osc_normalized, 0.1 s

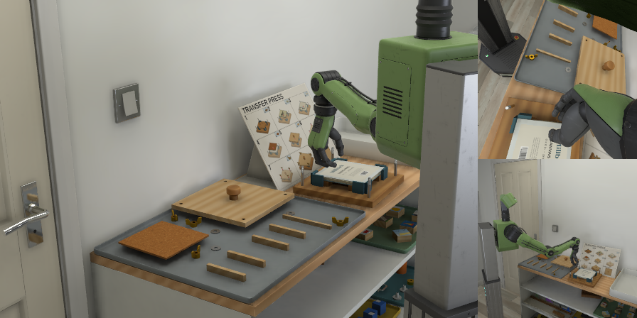R 629 -188 122, 10 -58 -81, -9 80 -59, 24, tips 15 27 124, 23 66 125, 6 67 125, -10 40 66. Base. Camera -983 926 766, 85 -42 -31, -45 -89 -2

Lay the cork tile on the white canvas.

[-0.017, 0.018, 0.014, 0.010, -0.011, -0.244, 0.50, 0.000, 0.000, 0.000, 0.000, 0.000, 0.000, 0.000, 0.000, 0.000, 0.000, 0.000, 0.000, 0.000, 0.000, 0.000]
